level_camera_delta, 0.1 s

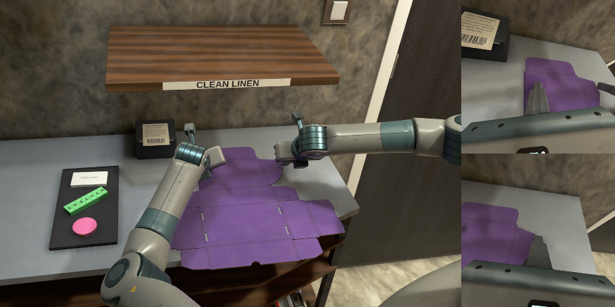R 213 801 1072, -11 75 66, 99 0 16, 0. L -17 803 1022, 14 67 72, 91 -38 17, 0. Base. Camera 827, 4 59 81, 100 -6 0

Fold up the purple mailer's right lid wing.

R494486499500499505501 L499516500497500500500
